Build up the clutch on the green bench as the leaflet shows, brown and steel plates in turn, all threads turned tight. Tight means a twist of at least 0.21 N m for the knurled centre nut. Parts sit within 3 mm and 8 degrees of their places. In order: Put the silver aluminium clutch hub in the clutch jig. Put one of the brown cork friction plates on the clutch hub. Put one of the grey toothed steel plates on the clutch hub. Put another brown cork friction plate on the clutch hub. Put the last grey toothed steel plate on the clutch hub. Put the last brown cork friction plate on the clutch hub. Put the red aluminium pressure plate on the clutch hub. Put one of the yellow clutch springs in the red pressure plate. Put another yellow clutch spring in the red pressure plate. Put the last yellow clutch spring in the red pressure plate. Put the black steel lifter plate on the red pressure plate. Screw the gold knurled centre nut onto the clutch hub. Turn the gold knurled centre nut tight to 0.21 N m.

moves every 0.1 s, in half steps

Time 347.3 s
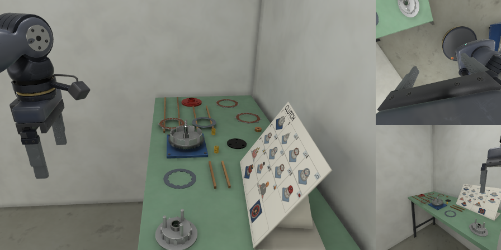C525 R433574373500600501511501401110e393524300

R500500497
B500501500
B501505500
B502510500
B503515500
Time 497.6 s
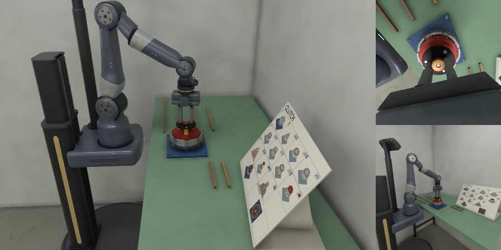C525 R496629530500600500597500477030e426525542

R501500499500606500500
R501500499500606500500
R501500499500608500500
R501500499500606500500
R501500499500602500500
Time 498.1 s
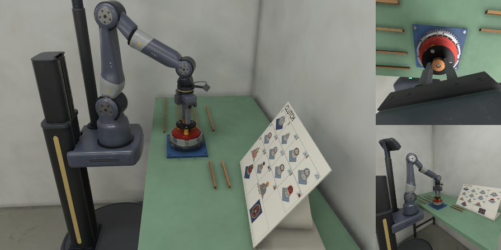C525 R496629530501600501533500406030e426525542

R501500499500578500500
R501500499500550500500
R501500499500536500500
R501500499500536500500
R501500499500536500500
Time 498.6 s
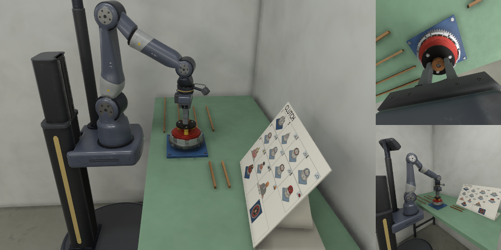C525 R496629530501600501488501401030e426525542

R501500499500540500500
R501500499497564500500
R501500499497592500500
R500500497499602499500
R500500497499604499500
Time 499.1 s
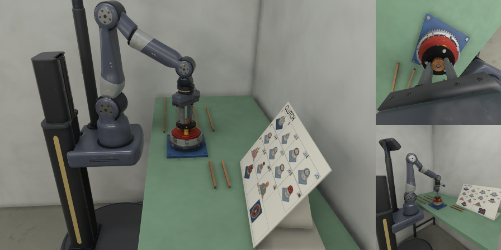C525 R496629530501600500430501428030e426525542

R500500497500606500500
R500500497500608500500
R500500497497608500500
R500500497497604500500
R500500497499604501500
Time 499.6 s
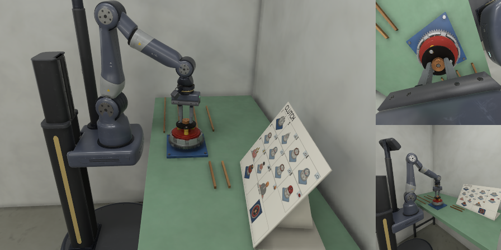C525 R496629530501600500404501529030e426525542

R500500497499606501500
R500500497497608500500
R500500497497608500500
R500500497500606500500
R500500497499598499510
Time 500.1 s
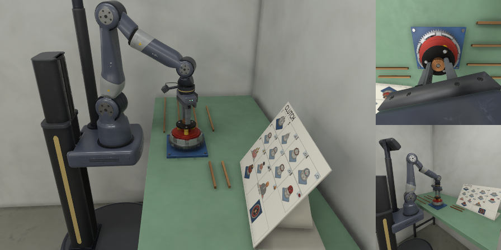C525 R496629530500600500473500596030e427525542

R500500497497560500508
R500500497500522500500
hold
hold
hold
R500500500500454500500
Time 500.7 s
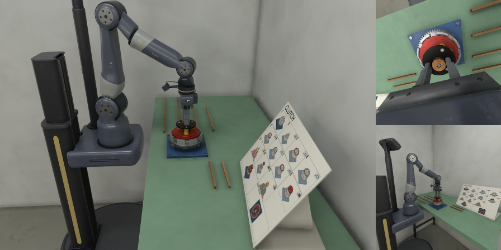C525 R496629530500600500491500600038e427525542

R500500500500408500500
R500500500500392500500
R499498499500390500500
R499498499501390501500
R500500500501392501500
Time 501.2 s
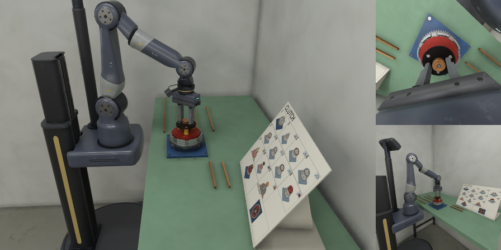C525 R496629530500600499414501550038e427525542

R500500500500390500500
R500500500500392500500
R499500499501390501500
R500500500501392501500
R500500500501390499500
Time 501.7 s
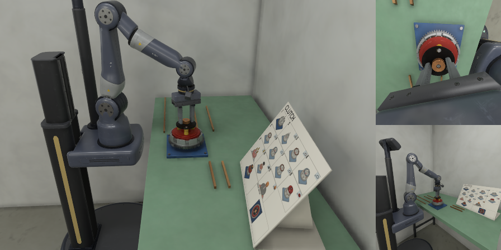C525 R496629530500600499408500461038e427525542

R500498500501392499500
R499498499501392501500
R500500500501390501500
R500500500500390500500
R499500499500392500500
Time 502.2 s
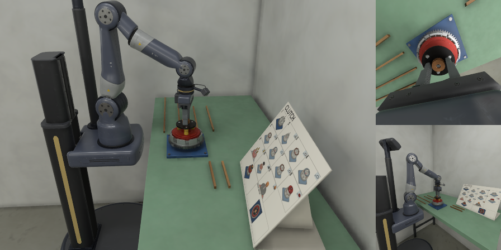C525 R496629530501600500496500400038e426525542

R499500499500390500500
R500500500501390501500
R500498500501390501500
R499500499500390500500
R499500499501390499500
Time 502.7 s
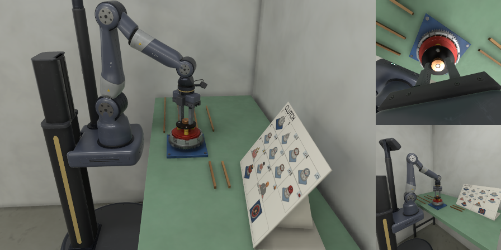C525 R496629530500600500584500445038e427525542

R500500500501392501500
R500500500500390500500
R499500499500390500500
R499498499500390500500
R500498500501390501500
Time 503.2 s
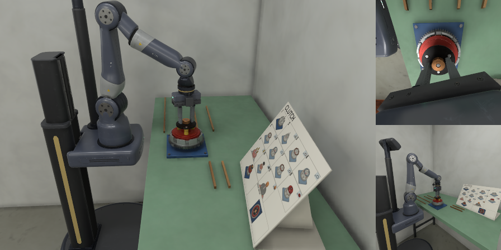C525 R496629530500600500590500543038e427525542

R500500500501390501500
R499500499501398499500
R499500499501436499500
hold
hold
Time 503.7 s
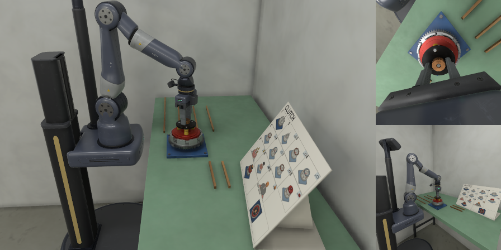C525 R496629530500600500541500591038e427525542

R500500500500500500477
hold
hold
hold
hold
hold
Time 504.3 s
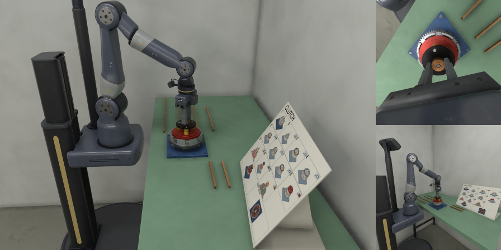C525 R496629530500600500541500591030e427525542

R500498497500546500500
R500498497500592500500
R500498497500608500500
R499498499497608500500
R499498499497610500500
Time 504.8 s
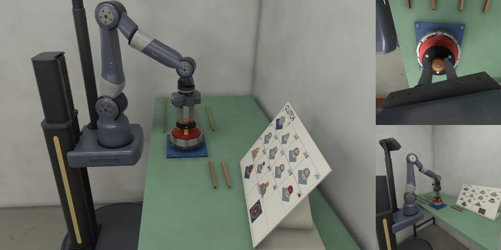C525 R496629530500600500596500529030e427525542

R500498500500610500500
R501498499500610500500
R501498499500610500500
R501498499500608500500
R501498499500608500500
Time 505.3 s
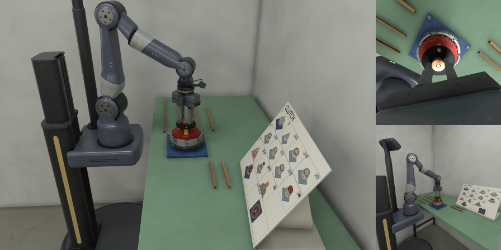C525 R496629530500600501575500434030e427525542

R501498499500610500500
R501498499499610499500
R501498499499608499500
R501500499500608500500
R501500499500608500500
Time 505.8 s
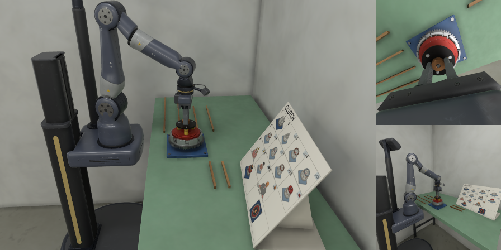C525 R496629530501600500491500400030e426525542

R501500499500610500500
R501500499499610499500
R500500497497610500500
R500500497499610501500
R500500497500610500500
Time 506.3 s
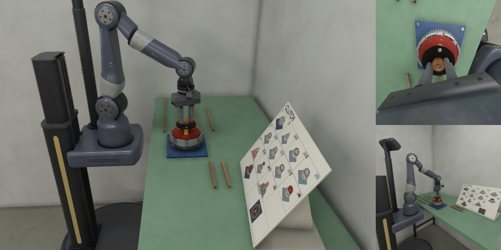C525 R496630530501600500410501456030e426525542

R500500497497610500500
R500500497499608501500
R500500497500608500500
R500500497499610499500
R500500497497610500500
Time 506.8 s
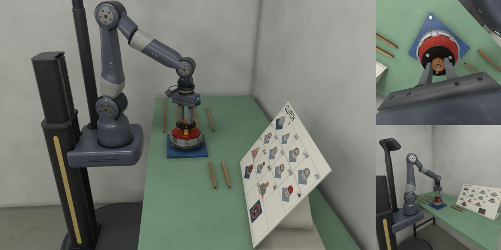C525 R496630530500600500423501563030e427525542

R500500497499608501500
R500500497499608499500
R500500497499602499510
R500500497500564500508
R500500497499522501500
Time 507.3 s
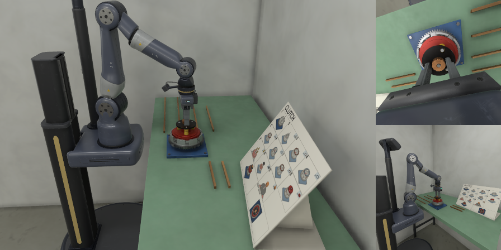C525 R496630530500600500491500600038e427525542

hold
hold
hold
R500498500500454500500
R500498500501408499500
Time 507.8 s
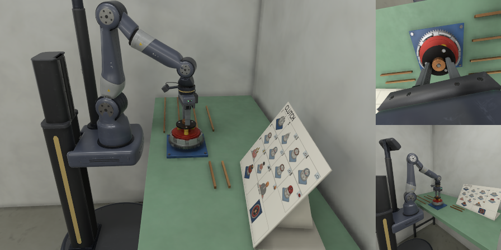C525 R496630530500600499468501595038e427525542

R499500499501392499500
R499500499500390500500
R500500500500392500500
R500500500501390501500
R499500499501390501500
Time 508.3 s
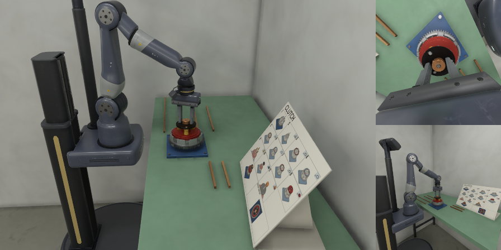C525 R496630530500600499402500522038e427525542

R501498499500392500500
R500498500501390499500
R500500500503388500500
R499500499501390501500
R500500500500390500500
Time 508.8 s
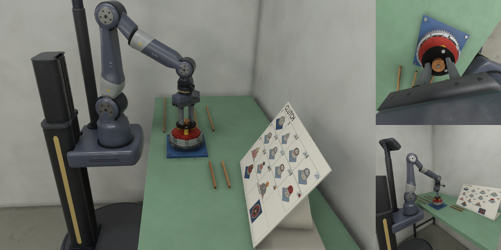C525 R496630530501600500431500427038e427525542

R500500500500392500500
R500500500500392500500
R499500499500392500500
R499498499501390501500
R500498500501390501500
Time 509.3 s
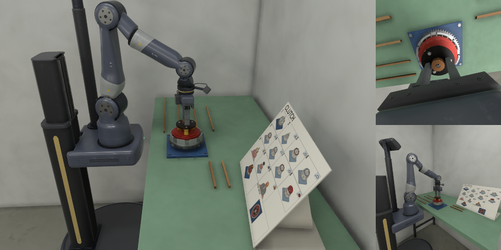C525 R496629530500600500527500404038e427525542

R500500500500392500500
R499500499500392500500
R499500499501390501500
R500500500501390501500
R500500500501392499500
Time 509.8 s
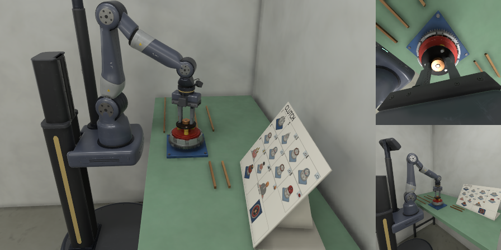C525 R496630530500600500596500473038e427525542

R499500499501392499500
R499500499500390500500
R500500500500390500500
R500498500501390501500
R499498499501392501500
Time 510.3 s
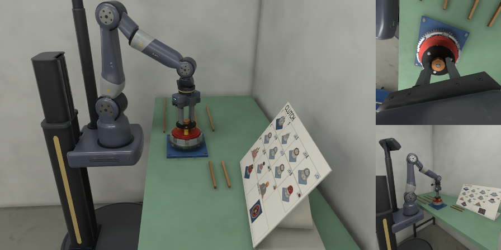C525 R496630530499600500573500569038e427525542

R499500499500398500500
R499500499500436500500
R500500500500478500500
hold
R499500499500500500477
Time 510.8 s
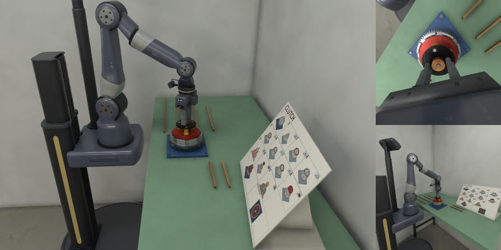C525 R496630530499600499541501591038e427525542

hold
hold
hold
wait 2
R499498499500546500500
R499498499500592500500
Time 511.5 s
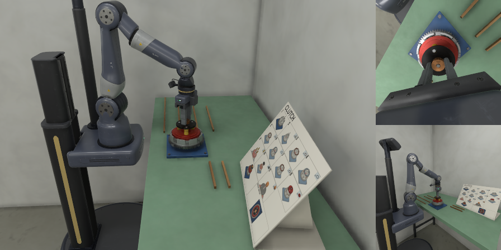C525 R496630530500600500553500585031e427525542

R499498499499608499500
R499498499499608499500
R499498499500610500500
R500498500500608500500
R500498500500610500500
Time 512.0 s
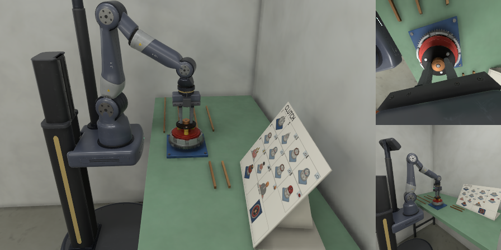C525 R496630530500600500600500509031e427525542

R501498499500610500500
R501498499500610500500
R501498499497610500500
R501498499497610500500
R501498499499610499500
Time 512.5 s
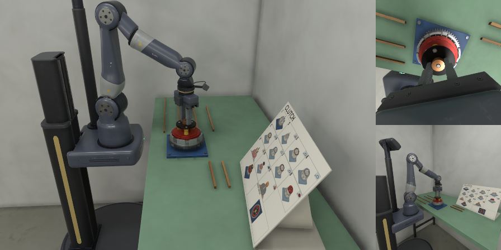C525 R496630530500600500550500413031e427525542

R501500499499608499500
R501500499499608499500
R501500499499610499500
R501500499499610499500
R501500499499608499500
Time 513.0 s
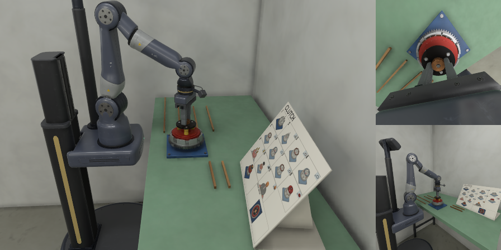C525 R496630530501600500461500408031e427525542

R503500497499610499500
R501500496500608500500
R501500496499608501500
R501500496497610500500
R500500497497608500500
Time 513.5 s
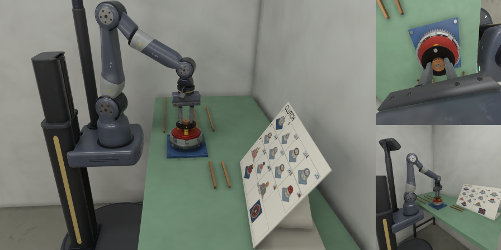C525 R496630530501600500400500496031e427525542

R500500497499608499500
R500500497499608499500
R500500497499610499500
R500500497497610500500
R500500497497608500500
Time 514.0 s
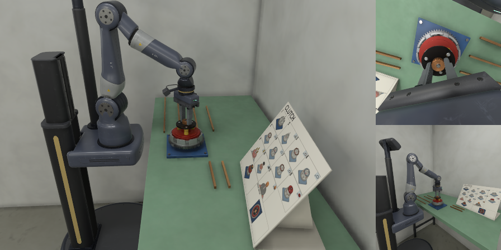C525 R496630530500600500437500577031e427525542

R500500497499602499510
R500500497499564499507
R499500499500524500500
hold
hold
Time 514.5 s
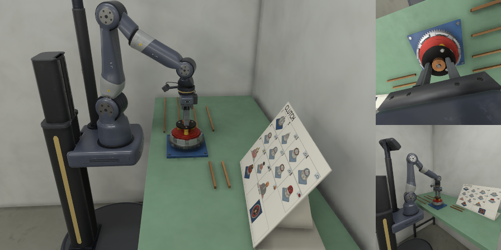C525 R496630530500600500491500600038e427525542

hold
R500498500500454500500
R500498500500408500500
R500500500500392500500
R499500499500392500500
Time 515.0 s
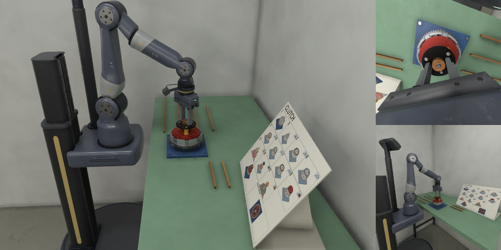C525 R496630530500600499433501574038e427525542

R499500499500392500500
R501500499501392501500
R501500499501388501500
R500500500500390500500
R497498500501390499500
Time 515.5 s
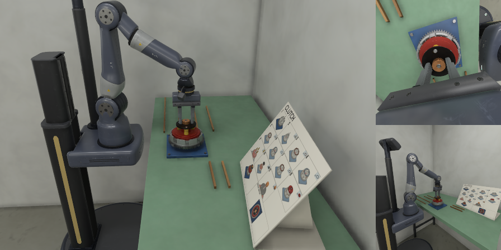C525 R496630530501600499402501481038e427525542

R499498499501392501500
R501500499501390501500
R500500500500390500500
R499500499500392500500
R500500500501392501500
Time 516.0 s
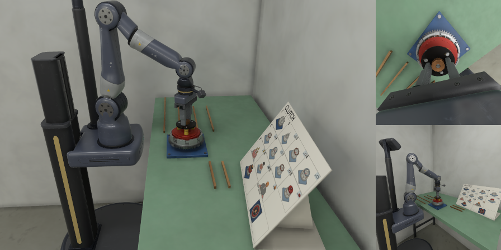C525 R496630530501600500466500406038e427525542

R500500500501390501500
R500500500501390499500
R499498499501392499500
R499498499500392500500
R500500500500390500500
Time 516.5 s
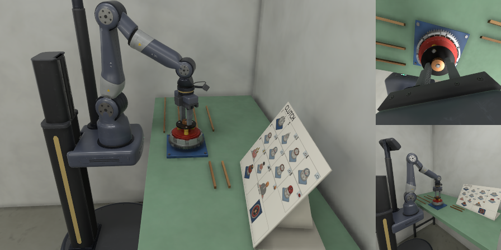C525 R496630530501600500564500423038e427525542

R500500500500392500500
R499500499500392500500
R499500499500390500500
R500500500501390501500
R500498500501392501500
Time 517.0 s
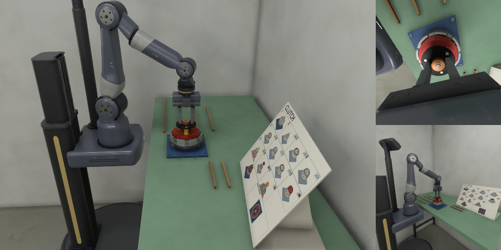C525 R496630530500600501599500514038e427525542

R499500499500392500500
R499500499500392500500
R500500500500390500500
R500500500501398499500
R499498499501438499500
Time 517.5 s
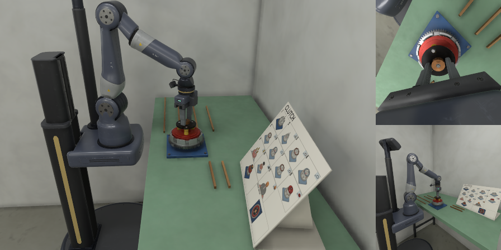C525 R496630530500600500545500590038e427525542

R499498499500478500500
hold
R500500500500500500477
hold
hold
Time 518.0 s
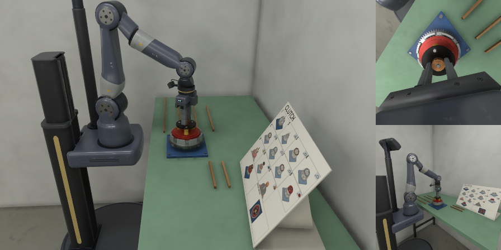C525 R496630530500600500541500591031e427525542

hold
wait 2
R500500497500546500500
R499500499500592500500
R499500499500610500500
R499500499500610500500
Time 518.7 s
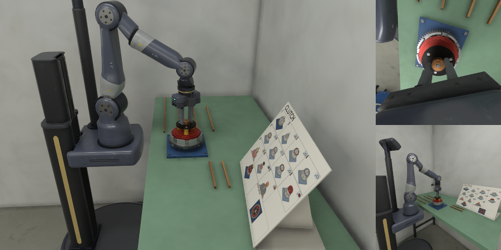C525 R496630530500600500588500548031e427525542

R499500499500608500500
R501500499499608501500
R501500499499610501500
R501500499499610501500
R501500499500610500500
